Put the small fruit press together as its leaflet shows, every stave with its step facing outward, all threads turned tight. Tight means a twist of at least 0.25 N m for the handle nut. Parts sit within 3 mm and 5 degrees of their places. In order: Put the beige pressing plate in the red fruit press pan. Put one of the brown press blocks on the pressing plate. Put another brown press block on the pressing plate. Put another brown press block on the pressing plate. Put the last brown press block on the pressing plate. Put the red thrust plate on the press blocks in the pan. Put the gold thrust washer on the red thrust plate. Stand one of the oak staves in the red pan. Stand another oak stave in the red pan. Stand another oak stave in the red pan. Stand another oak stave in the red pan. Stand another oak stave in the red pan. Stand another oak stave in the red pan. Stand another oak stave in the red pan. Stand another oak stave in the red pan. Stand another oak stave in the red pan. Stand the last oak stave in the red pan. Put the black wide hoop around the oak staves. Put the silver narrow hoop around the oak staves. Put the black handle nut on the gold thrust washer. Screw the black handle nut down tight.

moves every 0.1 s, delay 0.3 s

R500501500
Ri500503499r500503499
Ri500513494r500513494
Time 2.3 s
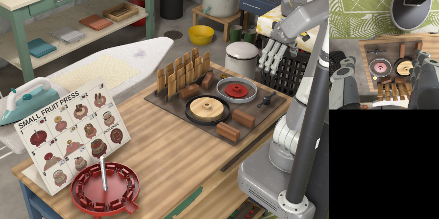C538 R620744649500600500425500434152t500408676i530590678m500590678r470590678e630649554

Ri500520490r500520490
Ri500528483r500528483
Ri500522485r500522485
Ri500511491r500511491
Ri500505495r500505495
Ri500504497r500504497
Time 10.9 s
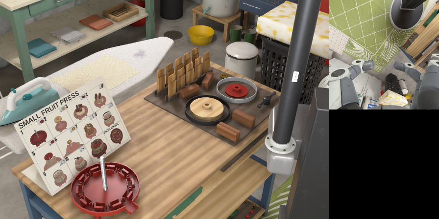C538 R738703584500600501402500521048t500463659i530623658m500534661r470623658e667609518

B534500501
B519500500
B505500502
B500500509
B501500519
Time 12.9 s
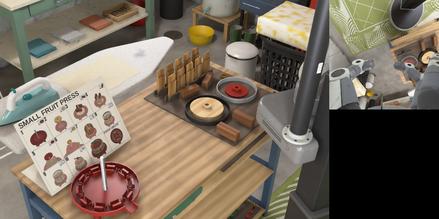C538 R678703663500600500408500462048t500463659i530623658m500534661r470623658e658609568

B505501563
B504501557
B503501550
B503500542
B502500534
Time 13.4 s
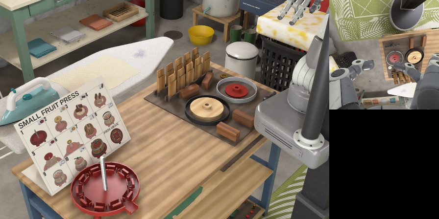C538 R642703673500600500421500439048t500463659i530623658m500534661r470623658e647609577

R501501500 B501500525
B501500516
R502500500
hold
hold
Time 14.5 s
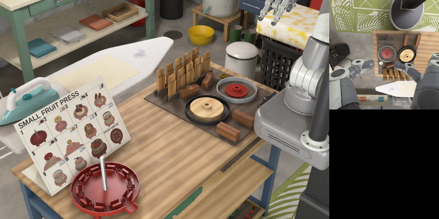C538 R622703674500600500430500428048t500463659i530623658m500534661r470623658e639609580

R475522494500508500500
R467529492500511500500
R460535490500513501500
R456539488500514501500
R454540487500515501500
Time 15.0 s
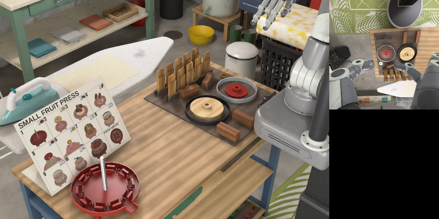C538 R615709673500600500425500434048t500463659i530623658m500534661r470623658e638609582

R454540488500515501500
R454540488500515501500
R454540488501515501500
R454540488501515501500e484513526
R454541488500514501500
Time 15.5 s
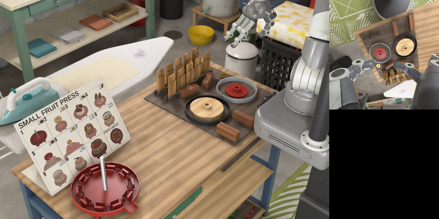C538 R591730667499600499409499458048t500463659i530623658m500534661r470623658e633612592

R456542489500514502500
R459545490501513502500
R463548490501512501500
R468552491501511501500
R474555494501508501500
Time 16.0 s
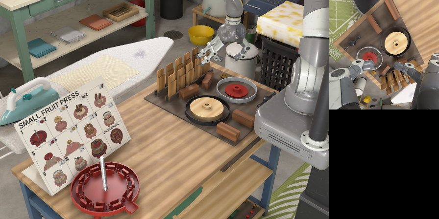C538 R566752661498600499401498486048t500463659i530623658m500534661r470623658e622621608

R481556495501506501500
R487555497501504501500
R493548499501502501500
R498539500e487523513
R500526500e493516509
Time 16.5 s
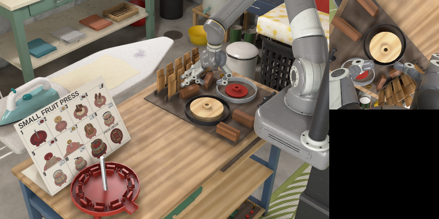C538 R550778657498600499400498503048t500463659i530623658m500534661r470623658e604636623

R501516500
R500508500
R500503500
hold
hold
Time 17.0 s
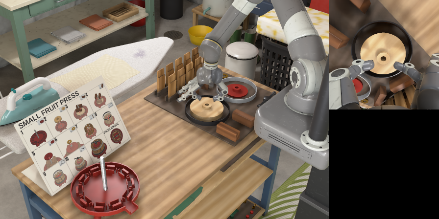C538 R547799656497600500400497506048t500463659i530623658m500534661r470623658e597648630

hold
R500505501
R500510501
R500515501
R499519501t500503499i500501499m500496499r500501499
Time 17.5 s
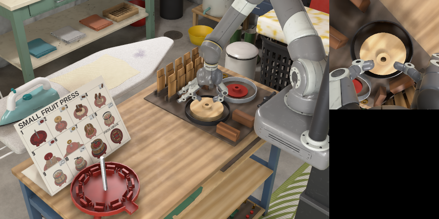C538 R547800656497600500400497506048t500463659i530623658m500534661r470623658e597648630

R500517500t500504499
R500511500
R500505500i500502498m500495500r500502498
R500502500m500495500
Rm500495500
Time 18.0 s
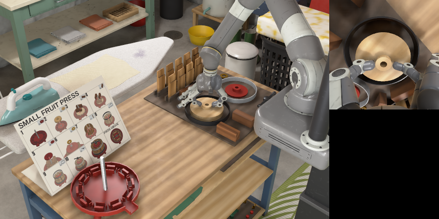C538 R547808656497600500400497506042t500466658i530622659m500531660r470623659e594654632

Rt500503500m500497499
Rt500507498i500499500m500491496r500499500
Rt500512496i500496503m500484492r500496503
Rt500513495i500493505m500482491r500493505
Rt500513495i500494504m500481491r500494504
Ri500496503r500496503
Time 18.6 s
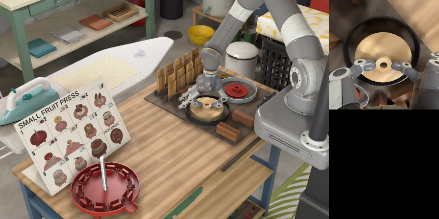C538 R547809656497600500400497506036t500468658i530619662m500527660r470619662e593655633

hold
Ri500501499r500501499
hold
hold
R499500500
hold
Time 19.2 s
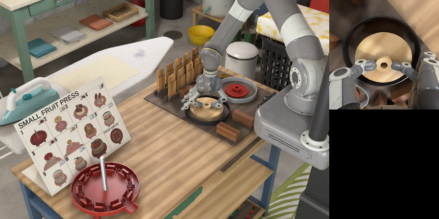C538 R547809656497600500400497506034t500469657i530608670m500527659r470608670e593655633

hold
hold
R500495500
R500488500
R500478499
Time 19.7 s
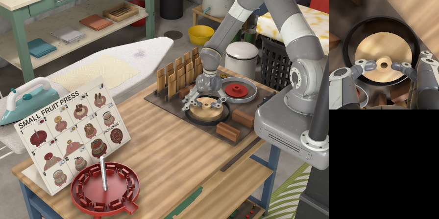C538 R547809656497600500400497506034t500470657i530603673m500527659r470603673e593655633

R499467498
R496456494
R491449488
R484449479500500500500
R478454471e502470473
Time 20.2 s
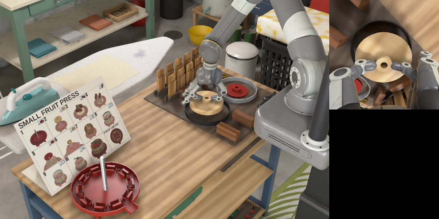C538 R547797656496600500400496506034t500470657i530603673m500527659r470603673e596648629

R472464463e494477475
R467473458e486482477
R463482454
R463489453
R463492452
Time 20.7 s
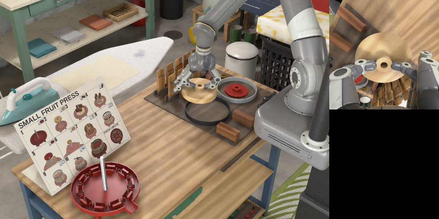C538 R535772641496600501400496506034t500470657i530603673m500527659r470603673e598630615

R462493452
R462494452
R463494452
R463493452e476503484
R463493452e476505485
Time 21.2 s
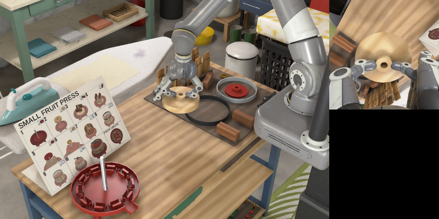C538 R514766615497600501400497507034t500470657i530603673m500527659r470603673e584625604

R463493452
R462493452
R462493452
R463494452
R464493453
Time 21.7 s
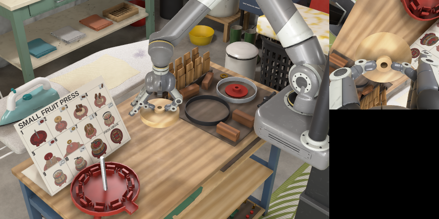C538 R492762589497600501400497507034t500470657i530603673m500527659r470603673e569627594

R463493452
R463493452e474516479
R463494452
R463493453
R464493453
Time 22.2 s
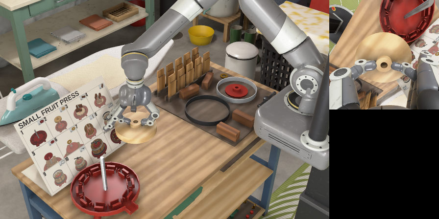C538 R471759562497600501400497507034t500470657i530603673m500527659r470603673e554633582

R467494456
R471496463
R478500473
R485505481
R493509490
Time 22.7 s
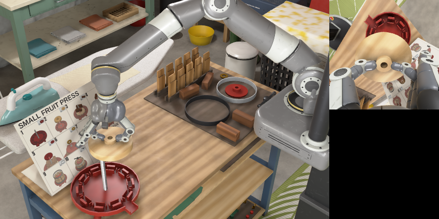C538 R451755537497600500400497507034t500470657i530603673m500527659r470603673e539644568

R498510497
R500506500
hold
hold
hold
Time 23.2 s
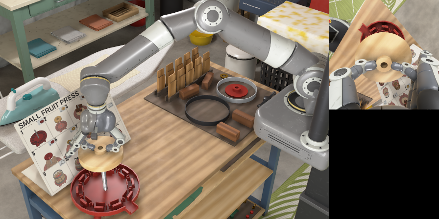C538 R445759530497600500400497506034t500470657i530603673m500527659r470603673e533652561

R500503502499500500500
R500506503
R500508502499500499500
R500508500
R500510500
R501513500i500505497m500482493r500505497
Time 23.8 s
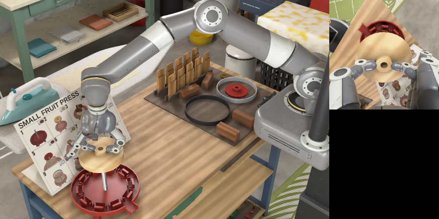C538 R445760530497600500400497506034t500470657i530603673m500527659r470603673e533653561

R501520500e495510504
R501525500
R500527501
R500528500
R500528499
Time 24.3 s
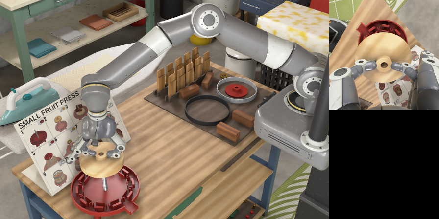C538 R445768530498600499400498506034t500470657i530606672m500527660r470606672e531657562

R501528500
R501528501
R500526500
R500519500
R500512500
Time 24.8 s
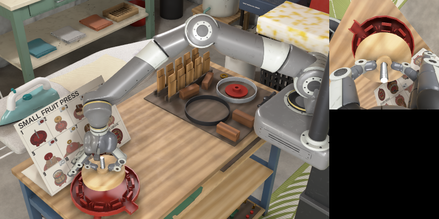C538 R445784530498600499400498506034t500470658i530608670m500527660r470608670e527666562

R501505500504500501500
R501501500508500500500
R500500499514500500500
R500501499518500500500
R501500499521500501500
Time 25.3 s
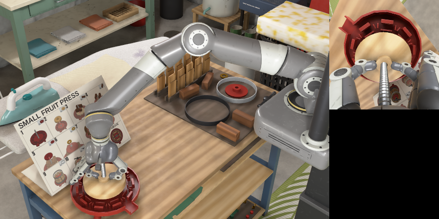C538 R445793531498600500400498507034t500470658i530608670m500527660r470608670e525671560

R500501500522500502500
R500503499521500503500
R500504499519500504500
R500505500514499506500
R500507500510498507500
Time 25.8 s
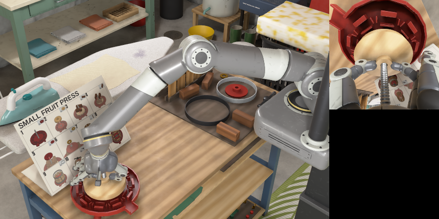C538 R445793531497594533400495506033t500470658i530608670m500526660r470608670e524674539

R500507500506498508500t500514494m500481491e502500489
R501507500503498508500
R500505500501498506500
R499504500501499504500
hold
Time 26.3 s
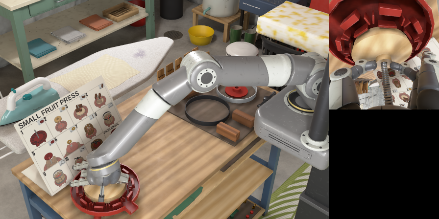C538 R445796531487583554401483502031t500470658i530608670m500525660r470608670e526679525

R498502500500499501500
hold
hold
R500500500500500500500
Rm500480489
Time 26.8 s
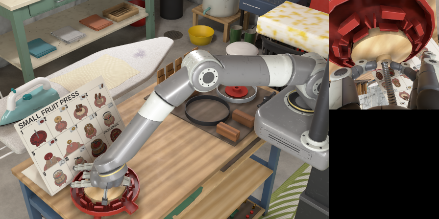C538 R445798531481581555403478499031t500471657i530608670m500525661r470608670e526677524

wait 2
R500501500t500511496m500483491
Rt500504499m500493497
Rt500499500m500501500
Rt500498500m500502500
R500501500t500496500m500504500
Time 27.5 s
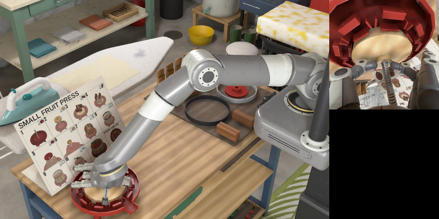C538 R446798531481582555402478499031t500471657i530608670m500525661r470608670e526677524

Rt500495500m500505500
Rt500493501i500507495m500508499r500507495
Rt500495500i500511491r500511491
Ri500510492r500510492
Ri500509493r500509493
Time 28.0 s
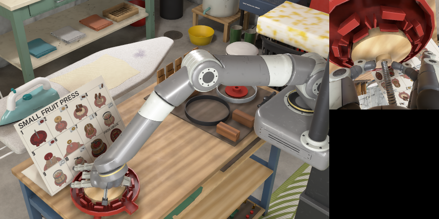C538 R445798531481582555403478499039t500467657i530608670m500530661r470608670e526677524

Ri500509493r500509493
Ri500509493r500509493
hold
Ri500503497r500503497
hold
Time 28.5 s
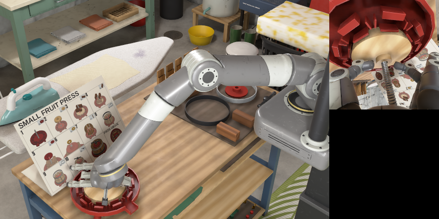C538 R445798531481582555403478499048t500463657i530619662m500535660r470619662e526677524

Ri500503497r500503497
Ri500504496r500504496
hold
R501501500500500501500
Ri500503497r500505496
hold
Rr500503497
Ri500503497
R500499500
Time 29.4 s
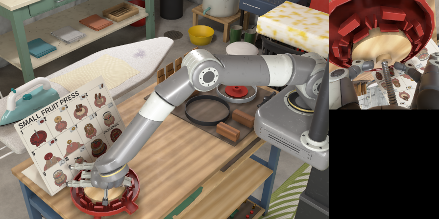C538 R446798531480581555403477499048t500463657i530621660m500535660r470624658e527677524

R499495498
R498488494499500500500i500503497
R499478490497501499500
R499466488493501497500i500503497
R499454489487500495500i500503497
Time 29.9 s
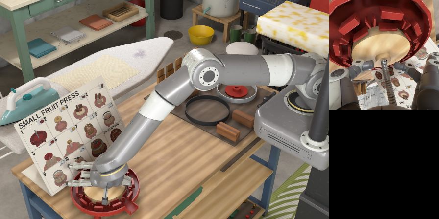C538 R445796530480581554403477499048t500463657i530620661m500535660r470625656e527676524

R499447491483500493500t500498505i500503497m500507510
R499447492482500493500t500491515i500503497m500514517
R499454493484500494500t500477518m500516514
R500465496489501495500t500471513i500505496m500522508
R503476501494501497500m500518503r500499501
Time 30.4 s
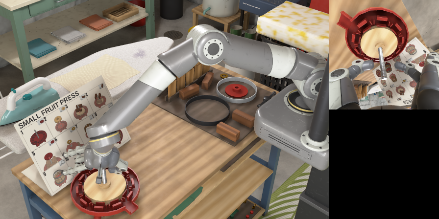C538 R445773524487592536401484503054t500462660i530617664m500540666r470625656e530661533

R510488507497502499500t500487501m500513501
R519498515498503499500i500505496e509483517
R529506523498505499500i500505496e511480522
R537511530498506499500e515476524
R543513534498507499500e518475525
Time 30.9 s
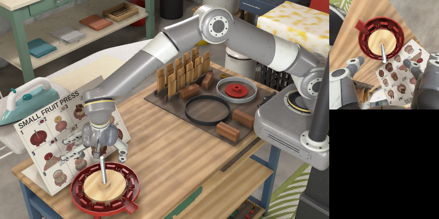C538 R448759524492597522401490507111t500431677i530621661m500566678r470625657e534650543

R546513536497507499500i500502498
R547514537497507499500
R548514538497508498500
R548514537497508498500
R547514537497508499500
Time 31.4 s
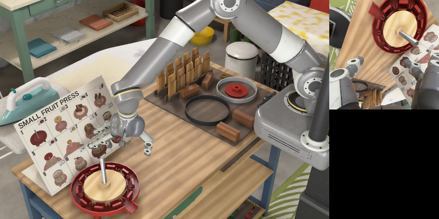C538 R470765541495598519402491519112t500431676i530623659m500567678r470624657e543637556

R547514537497508499500
R547514538497507499500
R547514538497507499500
R547514537497508499500e518492521
R548515537497508499500e517494522
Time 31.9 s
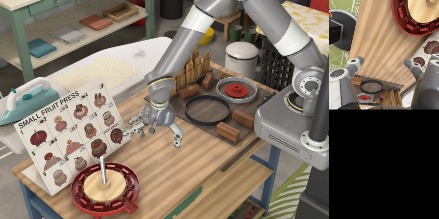C538 R497772561498599514406494534112t500431676i530623659m500567678r470624657e555627567

R548514537497507500500e517495521
R548514537497507500500
R547514537498508500500
R547515537498508499500
R547514537497507500500
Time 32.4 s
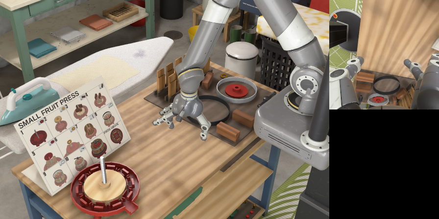C538 R524780581500600508412496547112t500431676i530623659m500567678r470624657e565622578

R548514537497507500500
R547514536498507500500
R543513533498507500500
R537513529498506500500
R528515523499505500500
